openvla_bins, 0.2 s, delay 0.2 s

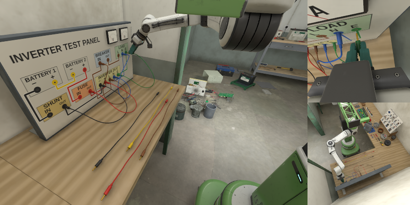R -153 -354 964, -56 52 64, 40 -51 76, 10. Base. Camera 518, 5 -82 -57

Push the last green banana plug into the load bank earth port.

122 126 130 129 130 129 1 128 128 128
